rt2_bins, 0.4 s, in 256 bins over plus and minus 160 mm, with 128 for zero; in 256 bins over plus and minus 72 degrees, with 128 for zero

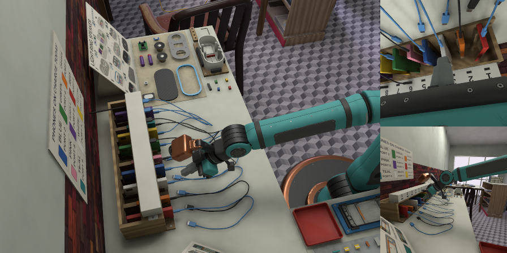R 715 -202 967, 70 -19 -69, 26 96 -1, 0. Camera 889 310 1964, -21 -55 -81, -92 39 -3

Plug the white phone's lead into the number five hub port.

0 135 135 79 128 128 128 255
